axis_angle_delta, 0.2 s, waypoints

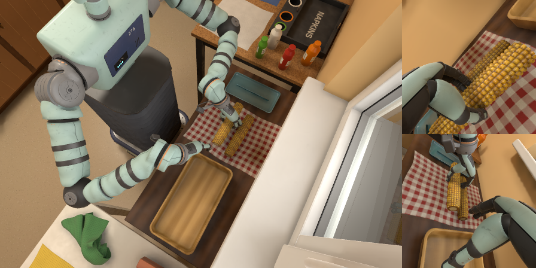R 458 -151 149, 0 0 -100, 54 84 0, 81, tips 13 -10 103, 18 89 104, 3 90 105. L 496 48 60, 0 1 -100, -100 2 0, 38, tips 13 -14 105, 18 -64 105, 3 -65 105. Base. Camera 603 -333 984, -18 29 -94, 85 52 -1

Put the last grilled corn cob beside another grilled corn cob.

right position: 0.0 0.0 0.0; thumb: 0.0 0.0 0.0; index: 0.0 0.0 0.0; middle: 0.0 0.0 0.0
left position: 0.0 -0.6 -2.2; rotation: -0.69 -0.12 0.71 0.8; gripper: 2.3; thumb: 0.1 -1.9 -0.4; index: 0.0 1.2 -0.3; middle: 0.0 0.7 -0.2
base: 0.0 0.0 0.0
